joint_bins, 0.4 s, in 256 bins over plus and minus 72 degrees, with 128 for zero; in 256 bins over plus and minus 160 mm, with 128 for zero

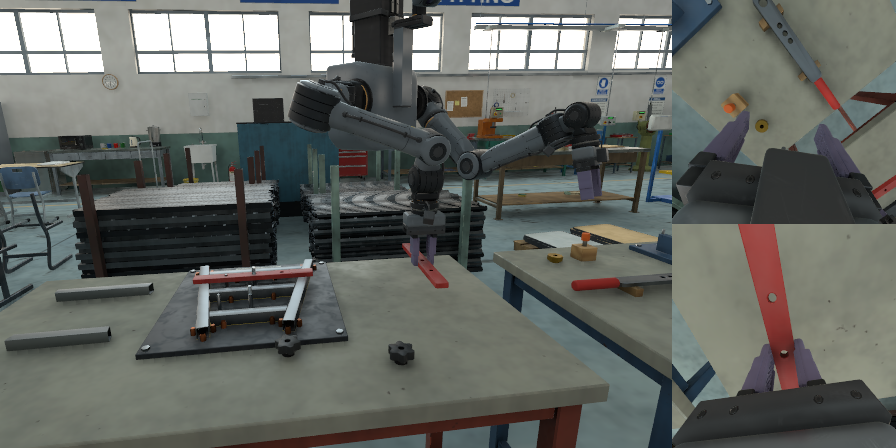R joints 84 61 -107 118 -72 -13 8, 375 -301 63, 0 0 -100, -67 -74 0, 30. L joints 44 -11 -10 75 -2 -106 17, 658 77 208, 24 -7 -97, -1 -100 7, 94. Torso joints 490. Base. Camera 858 -1142 409, -66 71 -25, 74 68 -2

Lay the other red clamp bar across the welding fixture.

130 161 132 139 123 131 140 0 128 128 128 128 128 128 128 255 128 128 128 128
